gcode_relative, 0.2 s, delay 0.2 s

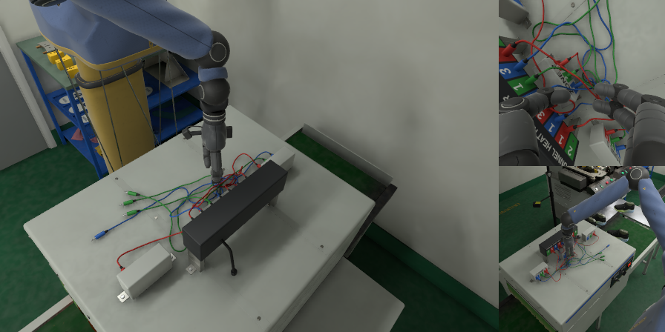R 831 -208 127, 14 -12 -98, -79 58 -19, 36, tips 0 -30 159, 15 29 160, -15 29 160. Base. Camera 1302 -661 887, -40 54 -74, 73 68 9

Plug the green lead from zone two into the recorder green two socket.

G91 G1 X-18.0 Y-18.6 Z-4.7 A0.4 B2.0 C19.0 S36.3
